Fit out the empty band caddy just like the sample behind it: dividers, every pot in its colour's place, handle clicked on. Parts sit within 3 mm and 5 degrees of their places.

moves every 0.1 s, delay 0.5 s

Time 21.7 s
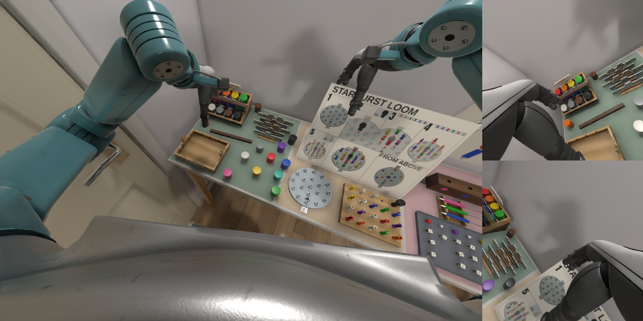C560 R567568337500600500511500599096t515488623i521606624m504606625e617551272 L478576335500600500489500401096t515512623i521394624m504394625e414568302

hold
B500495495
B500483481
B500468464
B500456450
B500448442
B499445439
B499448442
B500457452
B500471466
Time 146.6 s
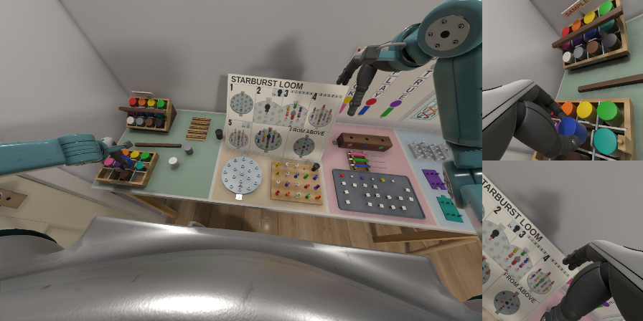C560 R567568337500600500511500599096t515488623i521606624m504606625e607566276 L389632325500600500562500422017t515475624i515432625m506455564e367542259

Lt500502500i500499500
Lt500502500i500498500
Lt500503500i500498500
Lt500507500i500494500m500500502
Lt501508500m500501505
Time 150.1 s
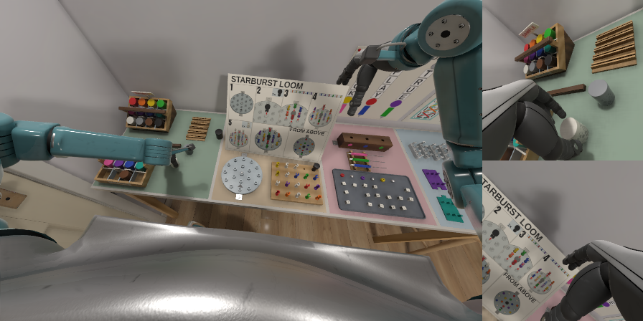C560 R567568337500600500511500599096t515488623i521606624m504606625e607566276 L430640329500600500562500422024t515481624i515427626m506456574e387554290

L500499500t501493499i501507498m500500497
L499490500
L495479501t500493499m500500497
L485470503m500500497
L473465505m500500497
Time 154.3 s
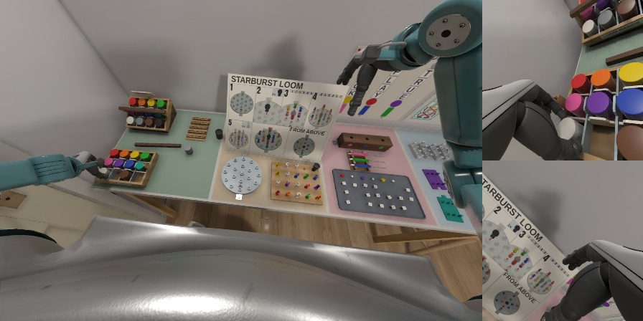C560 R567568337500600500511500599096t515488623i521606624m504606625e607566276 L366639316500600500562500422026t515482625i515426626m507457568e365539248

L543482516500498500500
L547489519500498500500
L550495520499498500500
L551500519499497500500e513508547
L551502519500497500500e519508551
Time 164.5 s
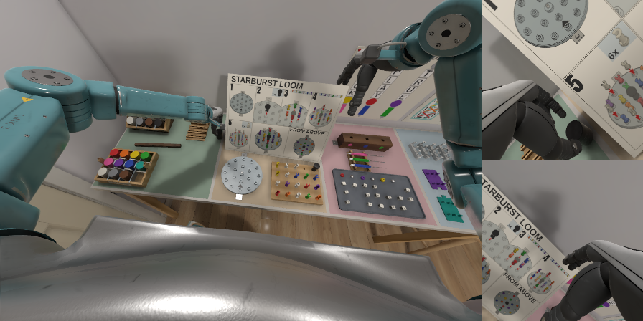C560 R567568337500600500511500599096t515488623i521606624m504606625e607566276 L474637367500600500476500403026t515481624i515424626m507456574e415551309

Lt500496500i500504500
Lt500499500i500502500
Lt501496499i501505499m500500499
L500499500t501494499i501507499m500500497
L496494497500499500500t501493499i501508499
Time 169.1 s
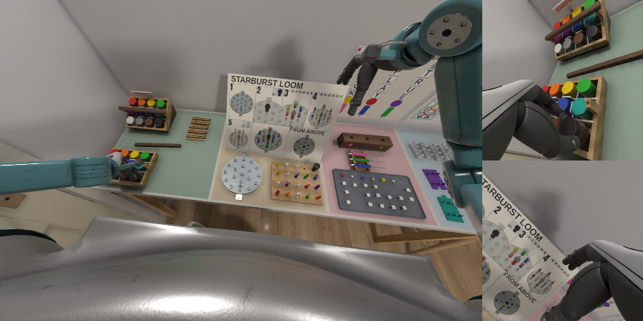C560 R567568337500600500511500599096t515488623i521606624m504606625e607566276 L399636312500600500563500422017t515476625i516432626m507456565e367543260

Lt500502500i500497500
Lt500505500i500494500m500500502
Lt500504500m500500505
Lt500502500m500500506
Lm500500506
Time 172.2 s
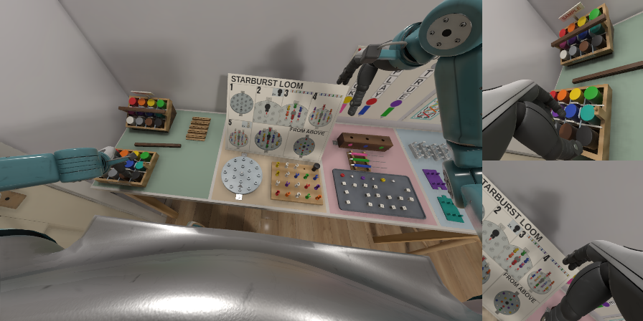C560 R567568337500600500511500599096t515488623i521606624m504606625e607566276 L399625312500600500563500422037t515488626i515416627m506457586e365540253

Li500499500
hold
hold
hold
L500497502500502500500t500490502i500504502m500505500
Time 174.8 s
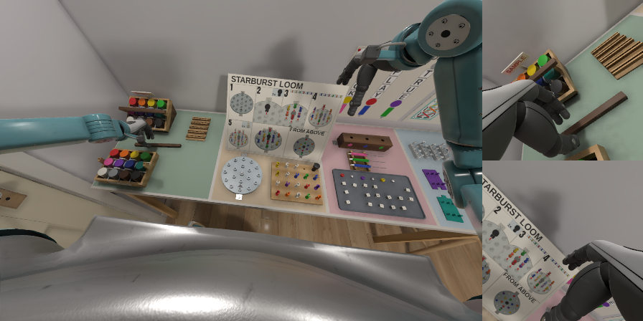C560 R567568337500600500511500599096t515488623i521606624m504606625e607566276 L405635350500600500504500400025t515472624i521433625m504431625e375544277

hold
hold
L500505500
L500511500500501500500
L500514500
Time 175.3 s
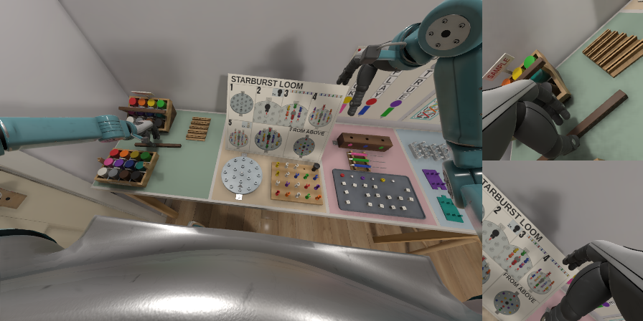C560 R567568337500600500511500599096t515488623i521606624m504606625e607566276 L406641354500600500498500400028t515475624i521432625m504431625e377547280

L499513500t500498500i500503500m500502500
L500508500t500496500i500505500m500505500
L500503500t500496500i500505500
Lt500496500i500505500m500505500
L500501500t500496500i500505500m500505500
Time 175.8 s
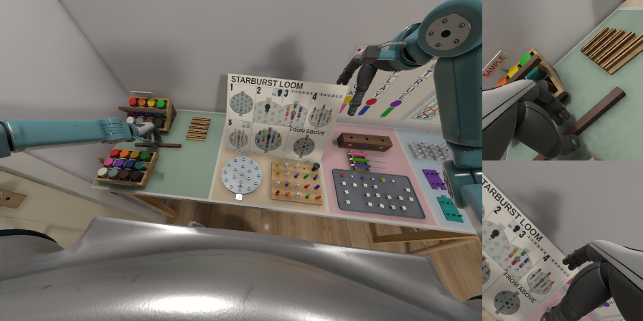C560 R567568337500600500511500599096t515488623i521606624m504606625e607566276 L406645354500600500497500400028t515475624i521432625m504431625e378549281

Li500505500m500505500
Lt500497500i500505500m500505500
Lt500496500m500505500
Lt500501500i500500499m500505500
L499499500t500496499i500503499m500501499
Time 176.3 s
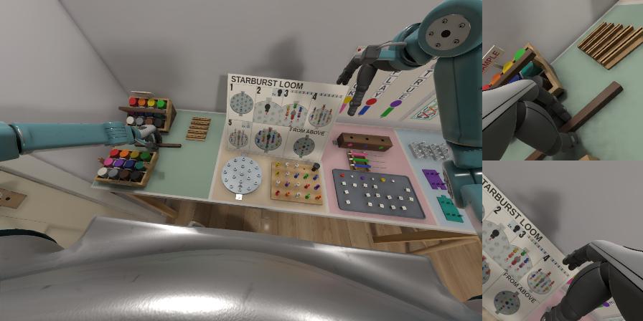C560 R567568337500600500511500599096t515488623i521606624m504606625e607566276 L406647354500600500497500400016t515470624i521439625m504438625e379551282

L499492499t500492497i500505498e498492500
L499482498t500492498
L496470495t500494499i500504499m500502499
L492462489500501500500t501496499
L486462480501502500500m500502499
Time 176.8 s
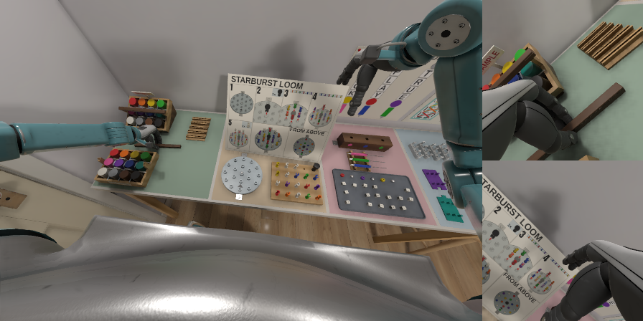C560 R567568337500600500511500599096t515488623i521606624m504606625e607566276 L405647354500600500497500400012t515470625i521443625m504443626e379550282

L480468472501502500500t501496499i499503499
L475478465501503499500
L472486462500503499500m500501500
L472492462500503500500t500496499
L474495465501503500500
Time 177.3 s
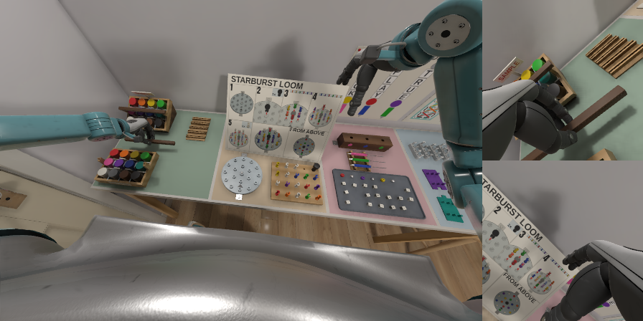C560 R567568337500600500511500599096t515488623i521606624m504606625e607566276 L402631349500600501495501400011t515469624i521443625m504442625e372541272

L480502473501503500500
L487506483
L494506492
Lt501497499
hold
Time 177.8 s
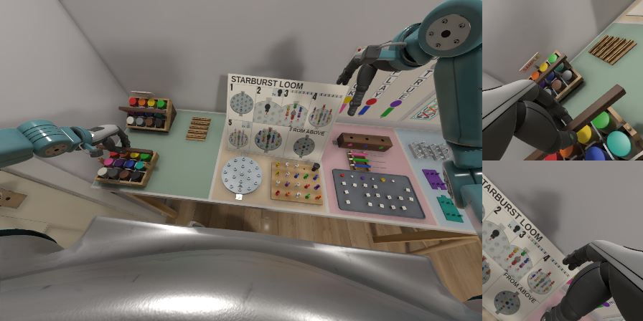C560 R567568337500600500511500599096t515488623i521606624m504606625e607566276 L388623329501600503490503401011t515469624i521443625m504442625e364538246

hold
L500503501499500499500
L500506502498499498500
L500508502498499497500
L500507501499499498500
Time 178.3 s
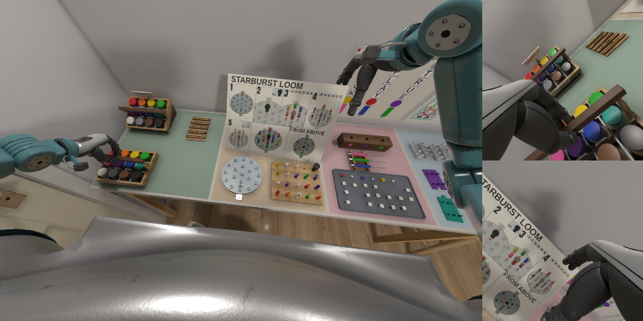C560 R567568337500600500511500599096t515488623i521606624m504606625e607566276 L384625325501600503489503401011t515469624i521443625m504442625e364538241

L500505501499499499500
L500504500
L500503500
L500503500
L500503500
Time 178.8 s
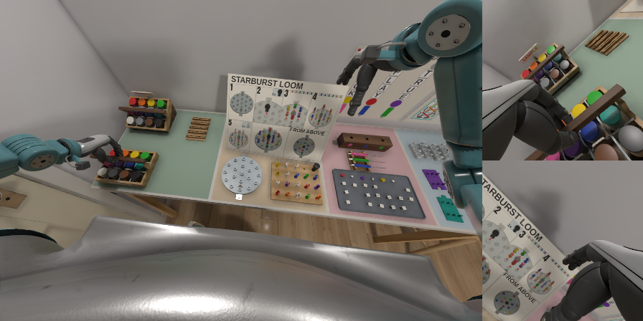C560 R567568337500600500511500599096t515488623i521606624m504606625e607566276 L384628325504600501490501400011t515469624i521443625m504442625e364538244

L500503500
hold
hold
hold
L500500500500501500500
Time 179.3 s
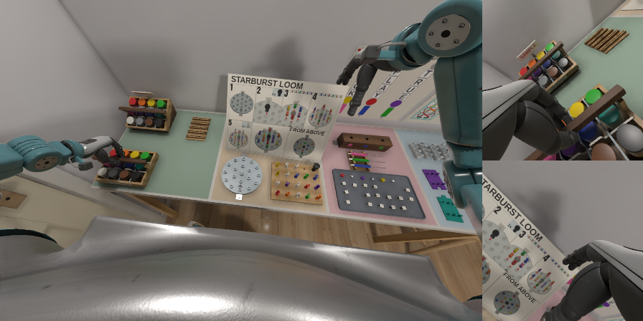C560 R567568337500600500511500599096t515488623i521606624m504606625e607566276 L384630325504600500491501400011t515469624i521443625m504442625e364539246

hold
L500500501
L500500501501500499500
L500501500500500498500
hold
L500501501500500499500
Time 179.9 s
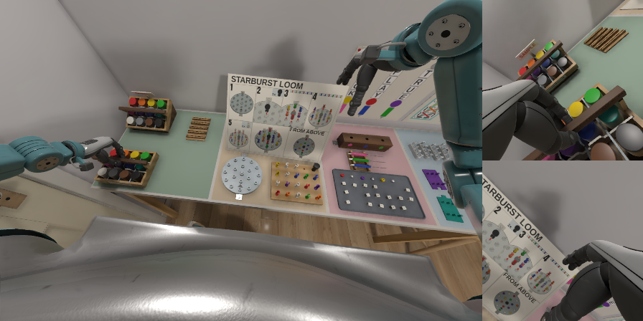C560 R567568337500600500511500599096t515488623i521606624m504606625e607566276 L384631325504600500490501401011t515469624i521443625m504442625e364539246

hold
L500500500
hold
hold
L500500500499501501500
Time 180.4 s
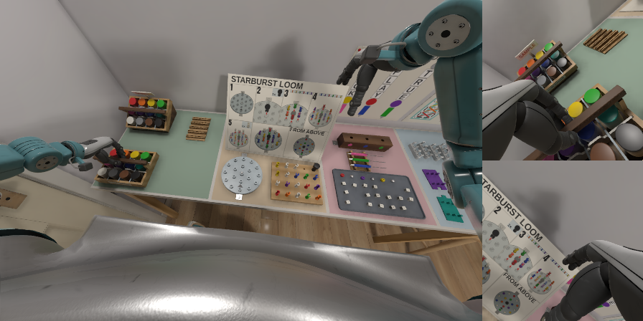C560 R567568337500600500511500599096t515488623i521606624m504606625e607566276 L385631326506600500490501401011t515469624i521443625m504442625e364539247

L500501500t500497500i500502500
Lt500499500i500501500m501500500
L500501500t500501500i500499500m500499500
Lm500498500
Lt500502500i500498500m499498500
Lt500503500i500497500m500497500
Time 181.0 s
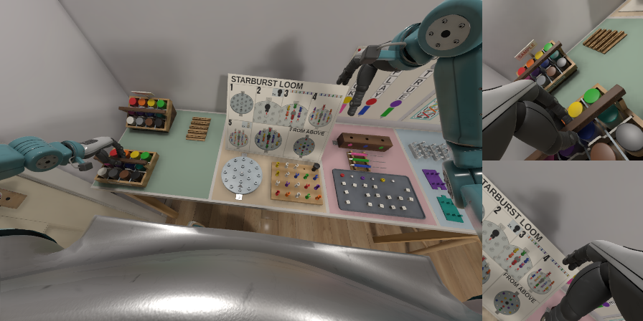C560 R567568337500600500511500599096t515488623i521606624m504606625e607566276 L384631326506600500489500401011t515469624i521443626m504443625e364539247

Lt500502500i500497500m500497500
Lt500499500i500495500m500496500
Lm500497500
Lt500498500
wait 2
L500497500
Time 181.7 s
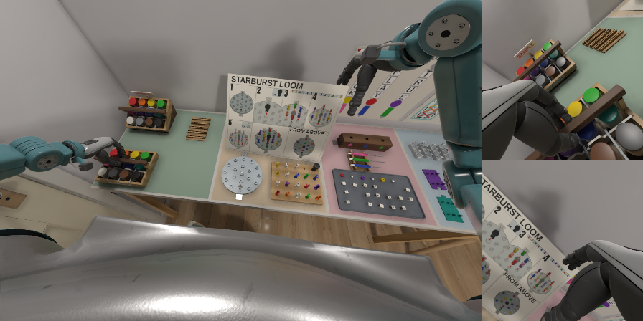C560 R567568337500600500511500599096t515488623i521606624m504606625e607566276 L384631326506600499489500401019t515473624i521439626m504438625e364539247

L500493499
L500492498500500503500
L499493497500500506500
L500495498
L500498499501500501500
hold
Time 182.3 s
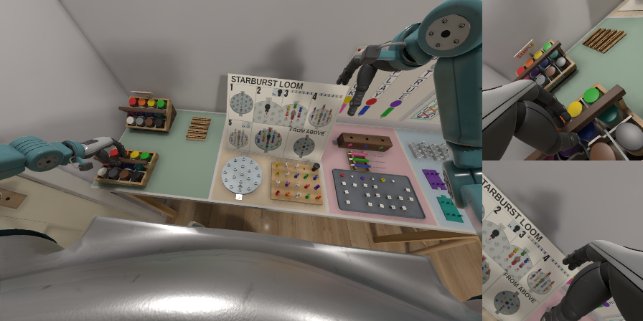C560 R567568337500600500511500599096t515488623i521606624m504606625e607566276 L385630326506600499489500401020t515471624i521436626m504436625e364538246

Lt500497500i500504500m500503500
Lt500495500i500506500m500505500
Lt500495500i500506500m500505500
Lt500495500i500506500m500505500
Lt500495500i500506500m500505500
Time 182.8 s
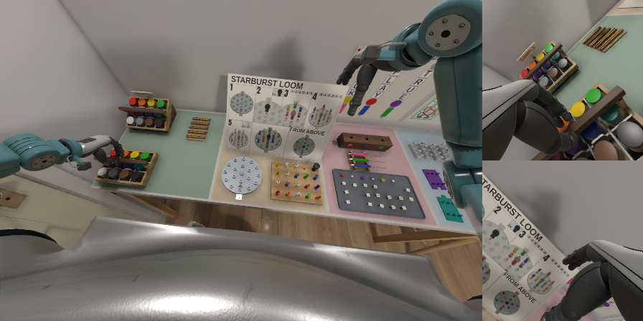C560 R567568337500600500511500599096t515488623i521606624m504606625e607566276 L384628325500600500489500401019t515471624i521436626m504436625e364538244

Lt500495500i500507500m500505500
Lt500495500m500506500
Lt500495500
L500501500t500496499i500504499m500502499
L500503500t501491497i500507497m501503498
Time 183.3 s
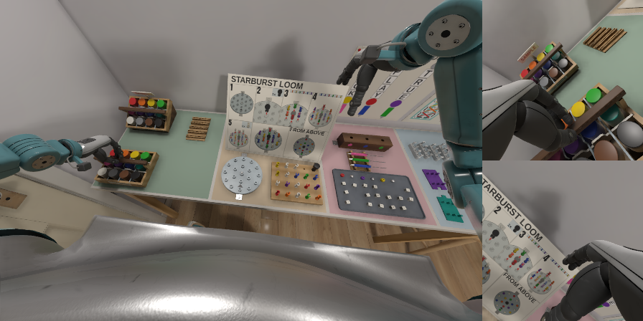C560 R567568337500600500511500599096t515488623i521606624m504606625e607566276 L384628325500600500489500401006t515464625i521444626m504442626e364538244

L500505500
L500507500t500496499i500503499m500501500
L500510499i499505499
L500512498t501493498i499506498m500501500
L499513498t501493498i500503499
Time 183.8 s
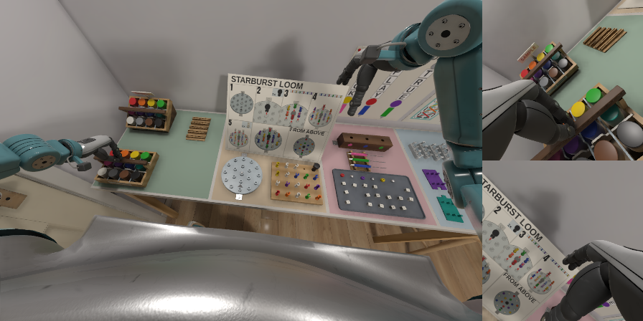C560 R567568337500600500511500599096t515488623i521606624m504606625e607566276 L384628325500600500489500401000t515459625i521449626m504449625e364538244

L499513497t502490497i500505498m500501500
L499513497t502489496i499505498
Lt502488496i499506498
Lt502486495i499507497
hold
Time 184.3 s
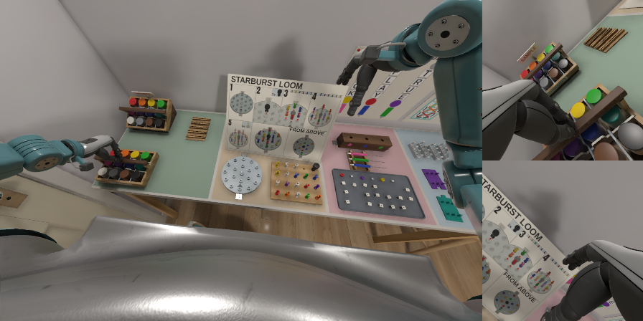C560 R567568337500600500511500599096t515488623i521606624m504606625e607566276 L384629326500600502489502401000t514460625i521453625m504451624e364538246

Lt503484495i499508497m500502500
L499512497t503483494
L499508497t503484495
L499504497t503486495i499506497m501500500
L499501497t503491497i500501499m500497500
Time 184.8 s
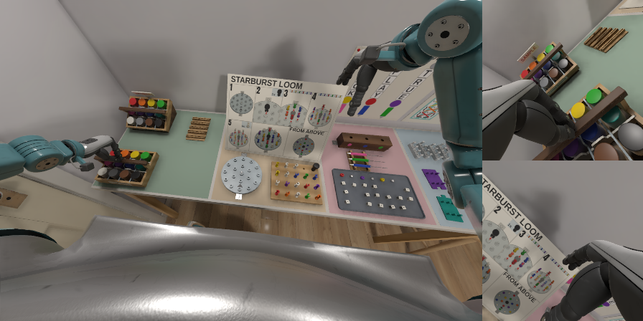C560 R567568337500600500511500599096t515488623i521606624m504606625e607566277 L384629326500600502489502401000t514461625i521454624m504452624e364539246

L499499498t502502499i501492501m500490501
Lt501510500i500487501m500490501
Lt501511500i500485501m500488501
L500504500i500490500
L500508500t500496500i500506499m500504500
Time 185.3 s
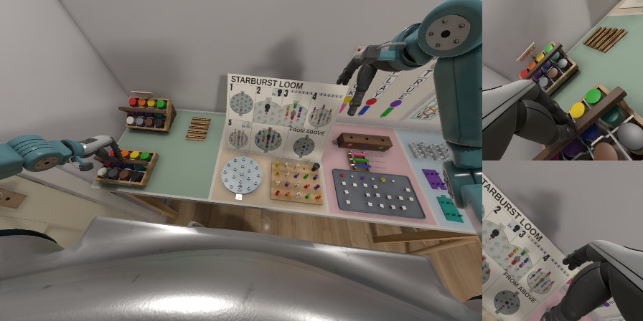C560 R567568337500600500511500599096t515488623i521606624m504606625e607566276 L384629325501600501489501401000t514459624i521451625m505451624e364538245

L500508500t500495500i500507499m500505500
L500505500t500495500i500506500m500505500
L500503499t501497499i500501499m500500499
Lt501496499i500502499m500500499
L500500499
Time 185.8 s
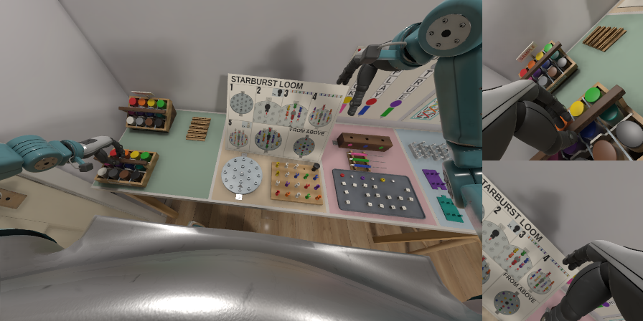C560 R567568337500600500511500599096t515488623i521606624m504606625e607566276 L384630325500600500489500401015t515468624i521438626m504438625e364538246

L500499499
L500499500m500502500
L500499500
hold
hold
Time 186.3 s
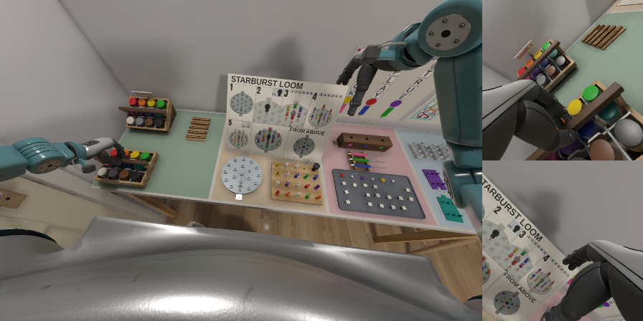C560 R567568337500600500511500599096t515488623i521606624m504606625e607566276 L384631325500600500489500401011t515466624i521441625m504440625e364539246

L500501500t500498499i500502499m500501499
L500503500t500499500i500501500
Lt500501500i500499500m500499500
L500500499t500501500i500498500m500498500
L502491499t500502500i500498500m500497501
L505480498t500503500i500497500m500497500
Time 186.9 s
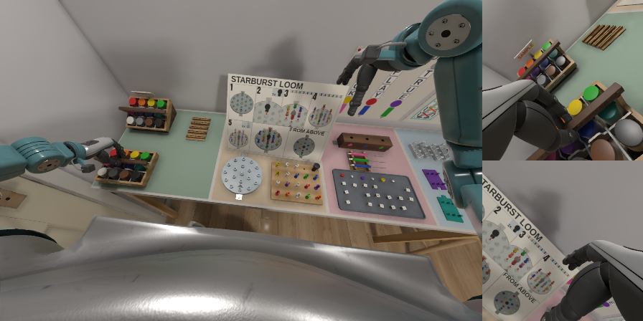C560 R567568337500600500511500599096t515488623i521606624m504606625e607566276 L384631325500600500489500401011t515466624i521440625m504440626e364539246

L516471495t500506500i500494500m500494500
L526467492t500507500i500493500m500493500
L535467491m500495500e500501485
L540470489e500502490
R500500500 L541473488e500502497
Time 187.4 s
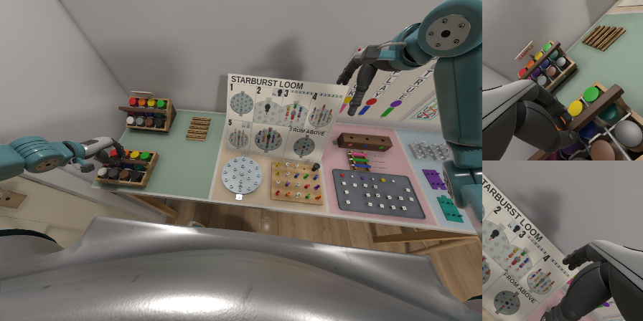C560 R567568337500600500511500599096t515488623i521606624m504606625e607566276 L385627324500600500489500401016t515469625i521438626m504437626e364538244

L539477489e501501503
L531488491e501501507
L521498495e501502508
L510502497
L503501499
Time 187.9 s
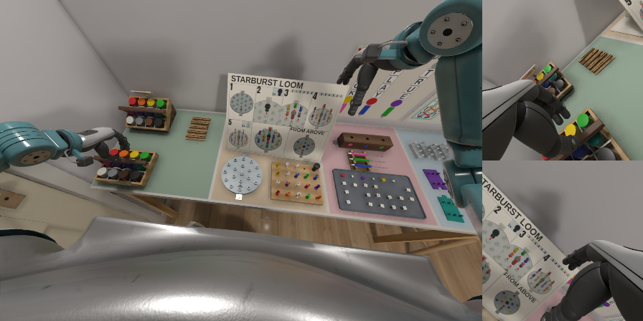C560 R567568337500600500511500599096t515488623i521606624m504606625e607566276 L404610319500600500489500401030t515476624i521431626m504431626e364537236

hold
hold
hold
hold
hold
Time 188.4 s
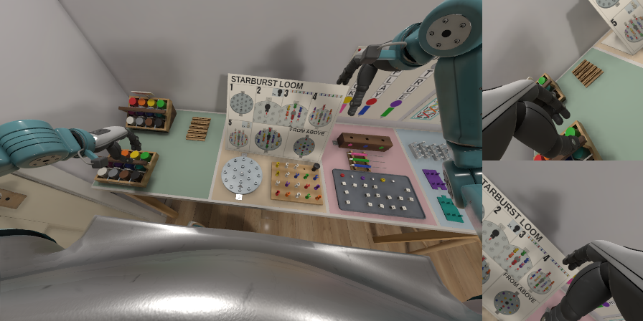C560 R567568337500600500511500599096t515488623i521606624m504606625e607566276 L413608316500600500489500401030t515476624i521431626m504431626e364538239

hold
hold
hold
hold
hold
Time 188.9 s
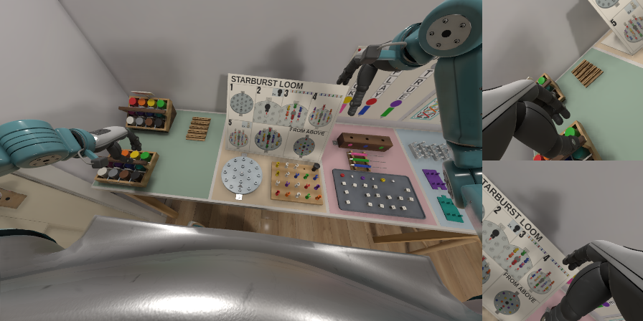C560 R567568337500600500511500599096t515488623i521606624m504606625e607566276 L413608316500600500489500401030t515476624i521431626m504431626e364538239

hold
hold
hold
hold
hold
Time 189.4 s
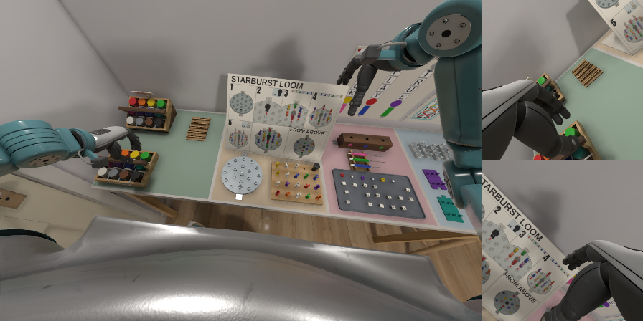C560 R567568337500600500511500599096t515488623i521606624m504606625e607566276 L413608316500600500489500401030t515476624i521431626m504431626e364538239

done
